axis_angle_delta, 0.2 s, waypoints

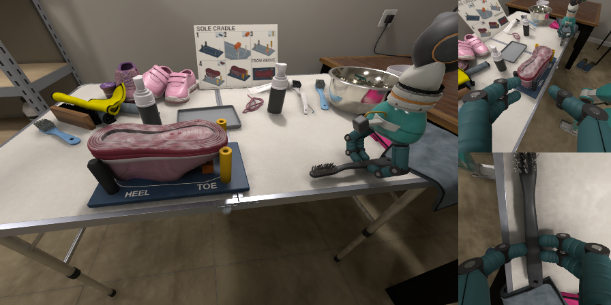R 433 -336 13, 0 0 -100, 99 11 0, 14, tips 0 -18 130, 12 12 130, -12 14 130. L 360 310 274, 37 -73 -58, -89 -45 -1, 40, tips 0 29 146, 12 -28 147, -12 -28 146. Base. Head -6 41. Camera 189 -9 295, 75 -8 -66, -10 -99 0

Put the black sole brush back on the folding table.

right position: 0.0 0.0 -1.0; rotation: 0.82 0.11 -0.55 0.8; gripper: 0.0; thumb: 0.0 0.9 -0.4; index: 0.0 -0.7 -0.4; middle: 0.0 -0.7 -0.3
left position: 0.0 0.0 -0.1; rotation: -0.96 0.29 0.00 0.3; gripper: 4.0; thumb: 0.0 0.0 0.0; index: 0.0 0.0 0.0; middle: 0.0 0.0 0.0
base: 0.1 0.0 0.0
head: -0.2 -0.7
